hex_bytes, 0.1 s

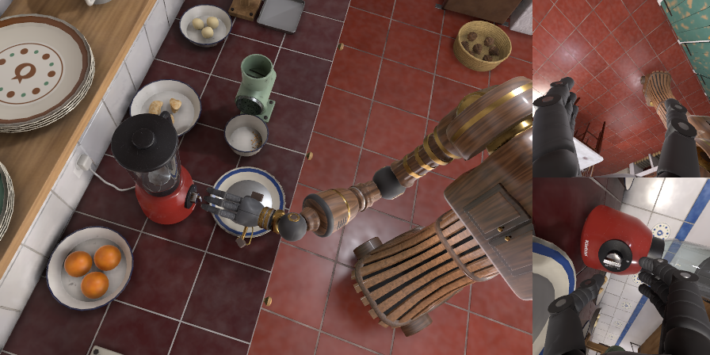R -83 1084 405, -91 17 37, -28 -93 -26, 50, tips 0 -35 145, 23 34 147, 0 33 147, -23 33 147. L 633 665 -398, 0 100 0, -48 0 88, 126, tips 0 76 145, 23 -74 147, 0 -74 147, -23 -74 147. Camera 1195, 5 91 40, 100 -6 0

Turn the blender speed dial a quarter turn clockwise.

8177E083B7E37FF7CDA27800813800800800800800800800800800800800801800800800800000800800800800800800800800800800800800
